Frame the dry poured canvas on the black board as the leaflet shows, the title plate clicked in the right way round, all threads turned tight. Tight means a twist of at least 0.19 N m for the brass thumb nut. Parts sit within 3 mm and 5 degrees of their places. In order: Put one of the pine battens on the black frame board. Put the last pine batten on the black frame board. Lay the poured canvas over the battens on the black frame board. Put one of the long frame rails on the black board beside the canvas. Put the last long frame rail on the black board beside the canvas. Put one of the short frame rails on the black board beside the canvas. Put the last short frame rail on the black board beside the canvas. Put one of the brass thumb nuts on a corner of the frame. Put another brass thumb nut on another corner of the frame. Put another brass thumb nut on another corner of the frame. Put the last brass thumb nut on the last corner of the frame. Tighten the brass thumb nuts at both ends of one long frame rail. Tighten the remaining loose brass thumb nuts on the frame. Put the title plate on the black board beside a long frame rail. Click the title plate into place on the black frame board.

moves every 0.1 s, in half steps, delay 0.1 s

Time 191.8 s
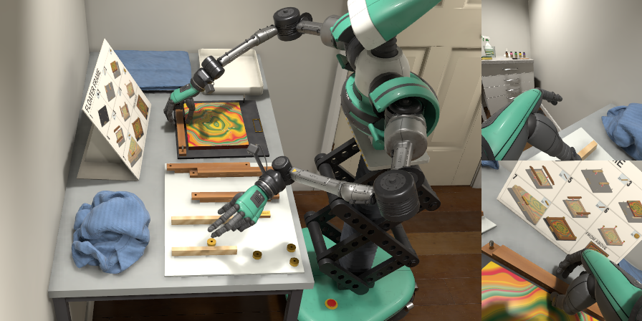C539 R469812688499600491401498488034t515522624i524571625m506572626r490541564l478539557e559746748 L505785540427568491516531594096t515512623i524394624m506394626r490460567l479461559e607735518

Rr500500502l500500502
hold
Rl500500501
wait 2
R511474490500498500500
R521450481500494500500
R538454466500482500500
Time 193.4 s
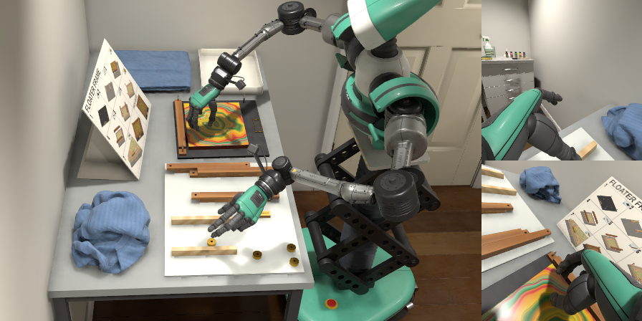C539 R490803670503600492415498447034t515522624i524571625m506572626r490541566l479539559e562742752 L505785540427568491516531594096t515512623i524394624m506394626r490460567l479461559e607735518

R545500459500464498500
R545500459500464498500
R545498459500464498500
R545498461500464498500
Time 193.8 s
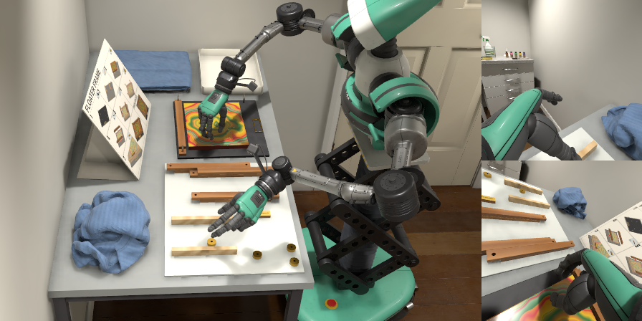C539 R501803660506600493435499424034t515522624i524571625m506572626r490541566l479539559e560742751 L505785540427568491516531594096t515512623i524394624m506394626r490460567l479461559e607735518

R545500459500464498500e486500486
R544500457500464498500e484500484
R544500457500464498500e483504482
R546500457500464498500
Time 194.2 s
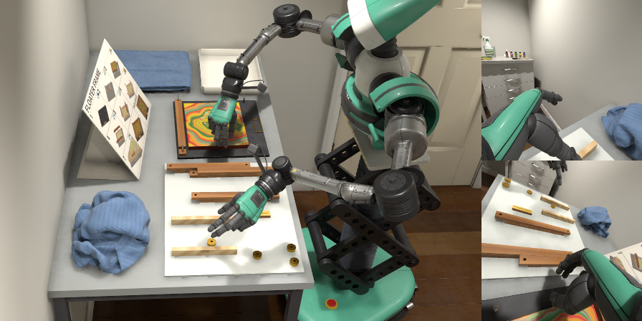C539 R511803651509600495459499409034t515522624i524571625m506572626r490541566l479539559e557743748 L505785540427568491516531594096t515512623i524394624m506394626r490460567l479461559e607735518

R548500457500464500500
R550500454500464500500
R552502454500464498500
R552506452500466498500
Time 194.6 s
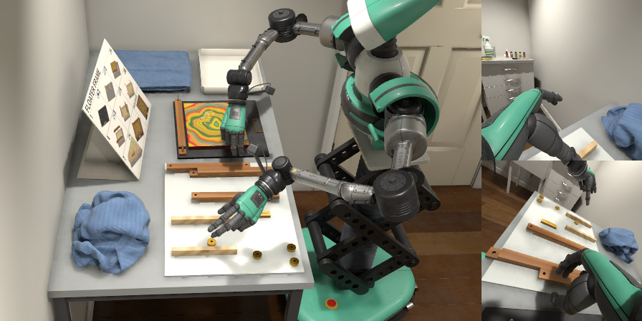C539 R522803642510600498485500401034t515522624i524571625m506572626r490541566l479539559e553745742 L505785540427568491516531594096t515512623i524394624m506394626r490460567l479461559e607735518

R550514452500468500500
R541524464500476500500
R525530478500486498500e491510479
R511520490
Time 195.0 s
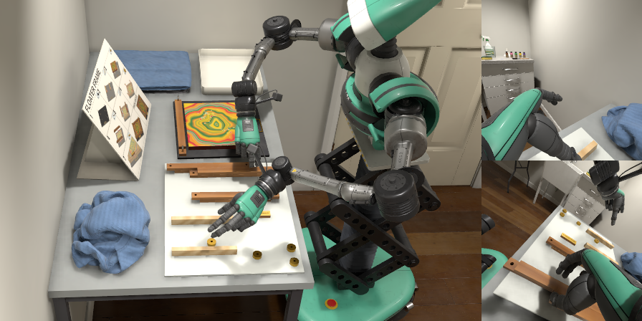C539 R532806632510599501508500400034t515522624i524571625m506572626r490541566l479539559e549748735 L505785540427568491516531594096t515512623i524394624m506394626r490460567l479461559e607735518

hold
hold
hold
hold
R500504500
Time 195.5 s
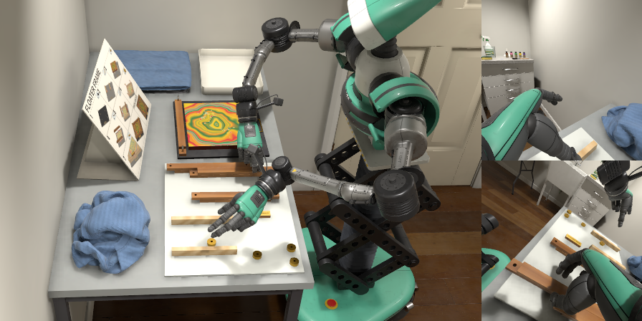C539 R533809631511599501511500401034t515522624i524571625m506572626r490541566l479539559e549749733 L505785540427568491516531594096t515512623i524394624m506394626r490460567l479461559e607735518

R500510498
R500514498
R500518500
R502520502
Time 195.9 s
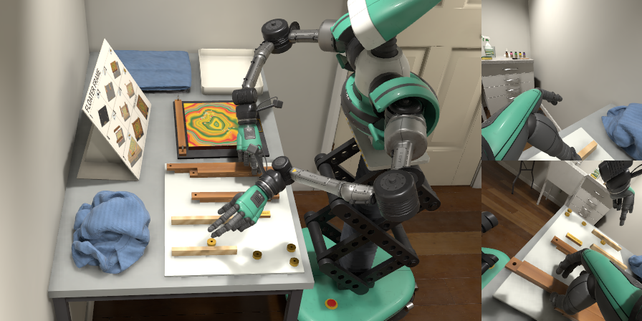C539 R533811631511599501511500401034t515522624i524571625m506572626r490541566l479539559e549750733 L505785540427568491516531594096t515512623i524394624m506394626r490460567l479461559e607735518

R502518500
R500510500
hold
hold
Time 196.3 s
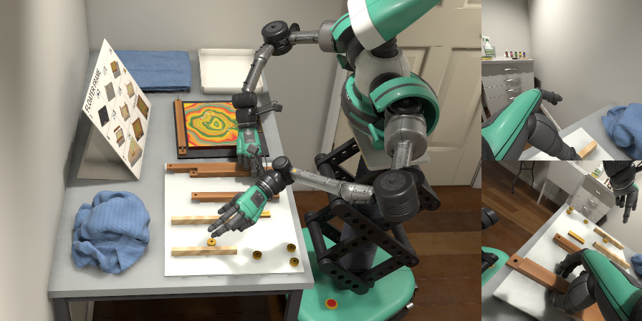C539 R533814631511599501511500401034t515522624i524571625m506572626r490541566l479539559e549751732 L505785540427568491516531594096t515512623i524394624m506394626r490460567l479461559e607735518

Rt500502500i500497500m500496499
Rt500504500i500494500m500494499
Rt500504500
Rt499504500i500494500m500495500
Rt499504500i500494500m500496500
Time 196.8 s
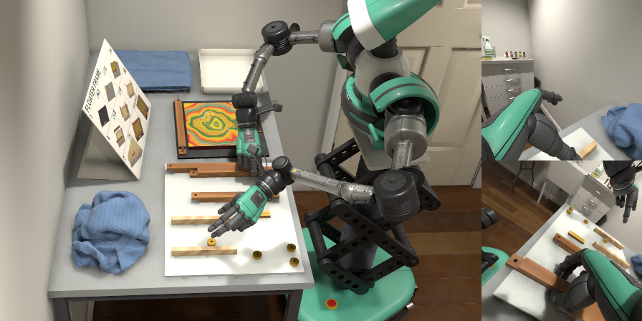C539 R533814631511599501511500401026t516526624i524566626m506567625r490541566l479539559e549751732 L505785540427568491516531594096t515512623i524394624m506394626r490460567l479461559e607735518

Rt500504500i499499499m500496500
Rt501500500i499498499m499500500
Rt501508498i499495499m500498499r500500499l500500499
Rt501515496i499491498m500494497r500500497l500500497
Rt502520494i499489497m500491497l501500497
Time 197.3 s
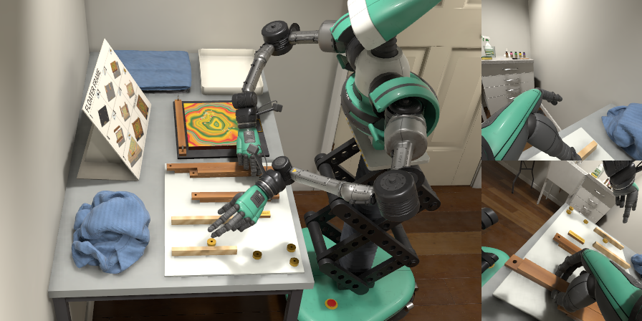C539 R533814631511599501511500401022t515527625i524564625m506564625r490541566l479539559e549751732 L505785540427568491516531594096t515512623i524394624m506394626r490460567l479461559e607735518

Rm499492497r500500497
Rt502520494i498489497m499491497r500500497l501501498
Rl501501498
Rr500500497l500500498
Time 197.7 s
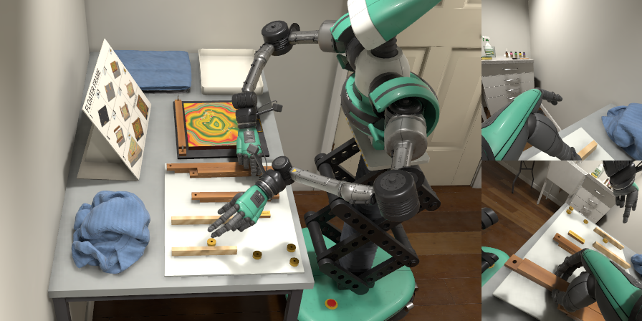C539 R533814631511599501511500401019t515529624i524562625m506563625r490541563l479539556e549751732 L505785540427568491516531594096t515512623i524394624m506394626r490460567l479461559e607735518

Rl500500498
Rr499500497l500500498
hold
R500494500t501520494m500492497r500501498l500501498
R500472500
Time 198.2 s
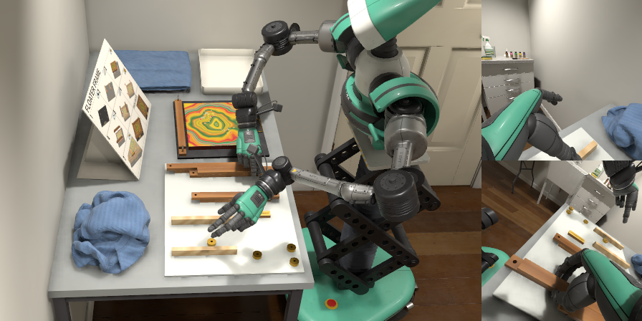C539 R533814631511599501511500401019t515528624i524562626m506562625r490540558l479540553e549751732 L505785540427568491516531594096t515512623i524394624m506394626r490460567l479461559e607735518

R500444500
R502426500r499501499l500501499
R502426500
R500452500
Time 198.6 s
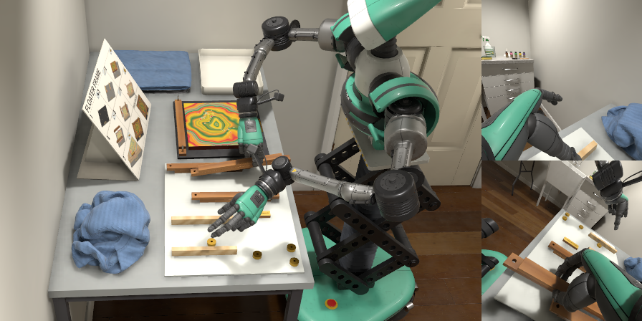C539 R534802631511599501511500401019t514529624i524562626m506563625r490542557l478542551e548748734 L505785540427568491516531594096t515512623i524394624m506394626r490460567l479461559e607735518

R500482500t503520494m499491496r500501499
hold
hold
R500474500e496482501
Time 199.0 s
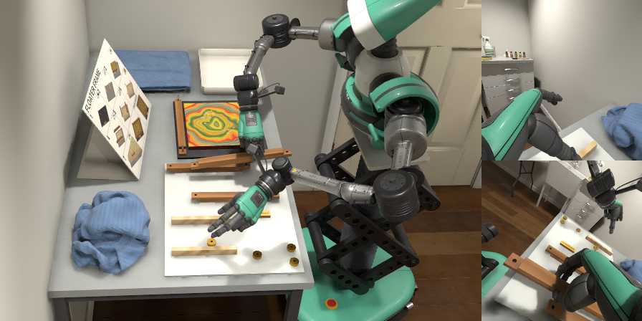C539 R533798631511599501511500401019t514529624i524562626m506563625r490543556l478542551e548746734 L505785540427568491516531594096t515512623i524394624m506394626r490460567l479461559e607735518

R502452500
R502462500
hold
R500498500
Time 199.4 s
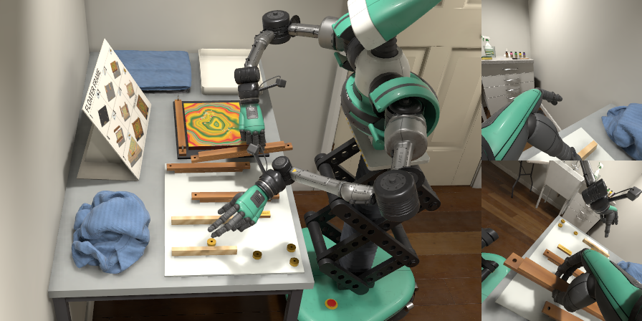C539 R534791631511599501511500401019t514529624i524562626m506563625r490543556l478542551e547742734 L505785540427567491516531594096t515512623i524394624m506394626r490460567l479461559e607735518

hold
B500500501
R500498500500498502500 B500500509
B500500525
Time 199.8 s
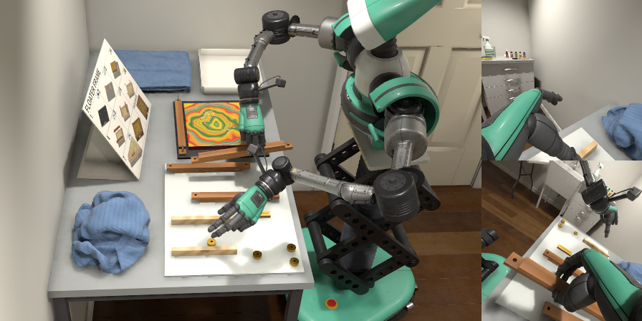C539 R534791631511599501511500401019t514529624i524562626m506563625r490543556l478542551e547742734 L505785539427568490516531594096t515512623i524394624m506394626r490460567l479461559e607735518

B499500542
B499500555
B499499563
B499499566
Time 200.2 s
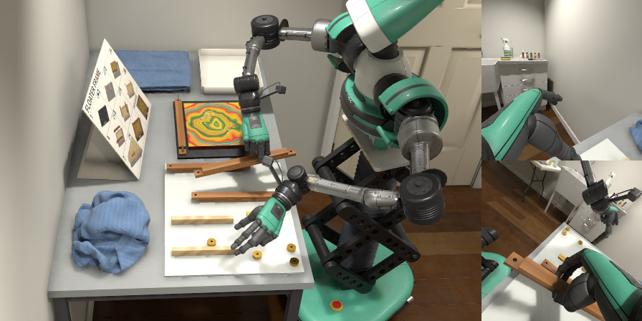C539 R537791618510599503525500403019t514529624i524562626m506563625r490543556l478542551e538742724 L521785523429568480503531595096t515512623i524394624m506394626r490460567l479461559e622735517

B499500563
B499500555
B499500542
B499500526
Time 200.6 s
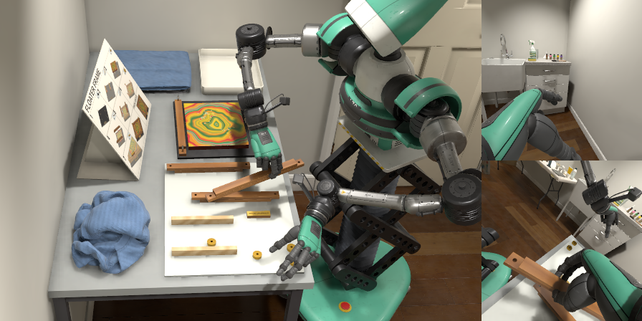C539 R543791603510599504541500409019t514529624i524562626m506563625r490543556l478542551e525742706 L543785508433568469488531594096t515512623i524394624m506394626r490460567l479461559e647735518

hold
hold
hold
hold
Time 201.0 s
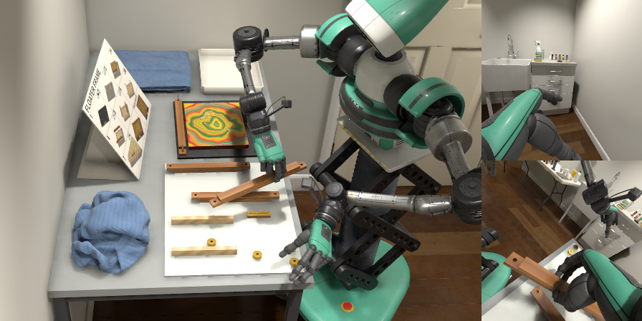C539 R545791600510599505545500411019t514529624i524562626m506563625r490543556l478542551e523742701 L550785504434568466483531594096t515512623i524394624m506394626r490460567l479461559e653735519

hold
hold
hold
R496502531498492500500
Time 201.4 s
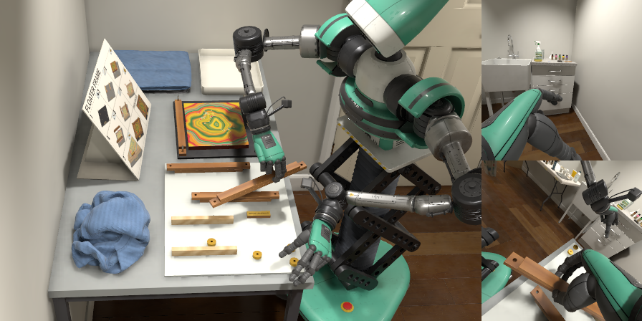C539 R545791599510599505545500411019t514529624i524562626m506563625r490543556l478542551e523742701 L550785504434568466483531594096t515512623i524394624m506394626r490460567l479461559e653735519

R491504562498484502500
R488506585498478502500
R488508597498474502500
R486508601498472502500
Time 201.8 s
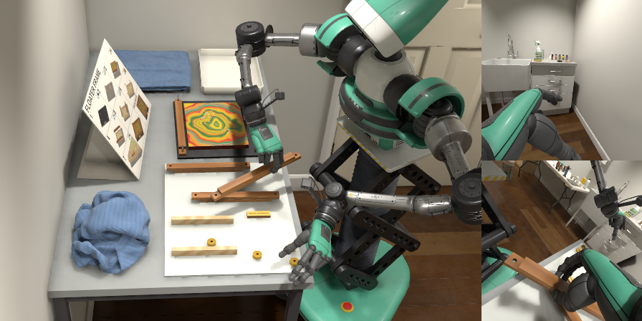C539 R543793613508600504556499417019t514529624i524562626m506563625r490543556l478542551e525743711 L549785504434568466483531594096t515512623i524394624m506394626r490460567l479461559e653735519

R486508601498470502500e530486568
R484508601498466500500
R484508601498466500500
R486508601498466500500
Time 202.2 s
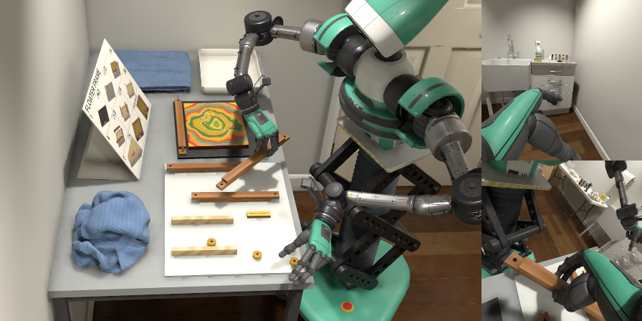C539 R540794633505600504571499430019t514529624i524562626m506563625r490543556l478542551e532741727 L550785504434568466483531594096t515512623i524394624m506394626r490460567l479461559e653735519

R487510603498464502500
R487510603496464503500
R484508601496464501500
R484508601498464500500
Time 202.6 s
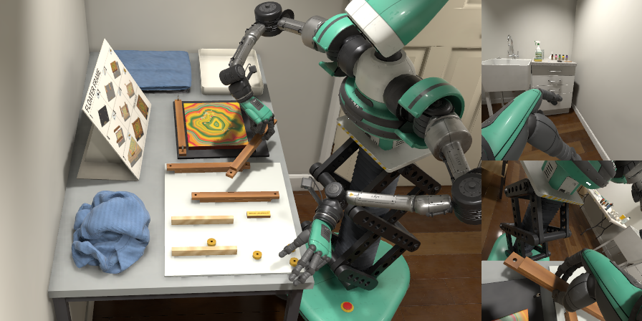C539 R537797655503600502587498451019t514529624i524562626m506563625r490543556l478542551e541738739 L550785504434568466483531594096t515512623i524394624m506394626r490460567l479461559e653735519

R485510603498464500500
R487510603498466500500
R485508603498468500500
R485508603498468498500
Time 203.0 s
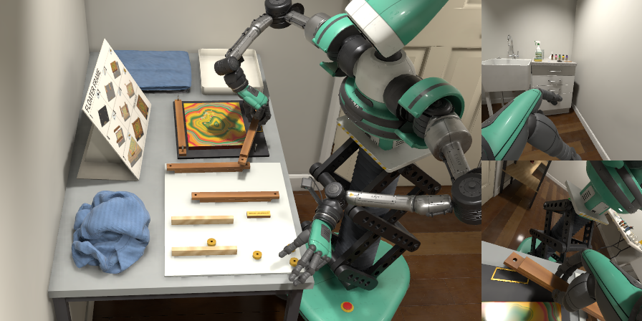C539 R533799679502600499597497478019t514529624i524562626m506563625r490543556l478542551e550734748 L550785504434568466483531594096t515512623i524394624m506394626r490460567l479461559e653735519

R486508601498468498500
R487508593500472500500
R488508583500478500500
R489506566500482500500
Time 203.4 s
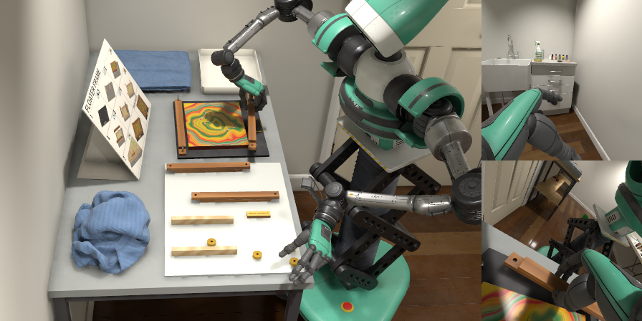C539 R531801698503600498600497497019t514529624i524562626m506563625r490543556l478542551e557729753 L550785504434568466483531594096t515512623i524394624m506394626r490460567l479461559e653735519

R493504551500486500500
R496502529
hold
R500498500
